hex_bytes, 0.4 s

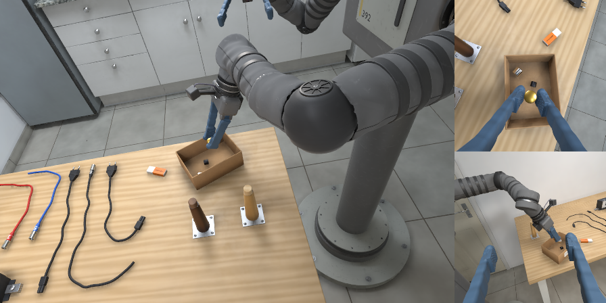R -7 386 843, -8 25 -96, -99 4 9, 124. L -134 595 578, -41 90 -14, -31 1 95, 21. Camera 699, -11 74 66, 99 15 0

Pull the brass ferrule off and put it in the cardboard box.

8008008008008008000007DB82582A7F98077E2FF1
